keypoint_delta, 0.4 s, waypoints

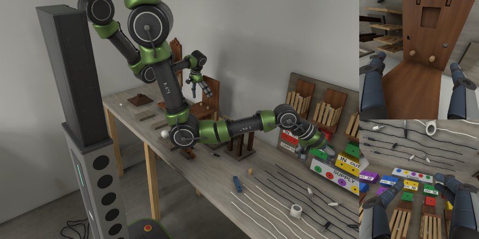R 486 632 793, 41 88 23, -76 19 62, 63, tips 0 -41 145, 12 39 146, -12 39 146. L 116 698 1507, 28 93 -23, -57 36 74, 126, tips 0 75 145, 12 -74 147, -12 -79 145. Base. Camera 1711, -1 50 87, 100 3 0

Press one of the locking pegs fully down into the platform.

R520618504444534466424516458t500500501i500501501m500501501 L516501484550502468453462440t500500500i500500500m500504502 B500500500
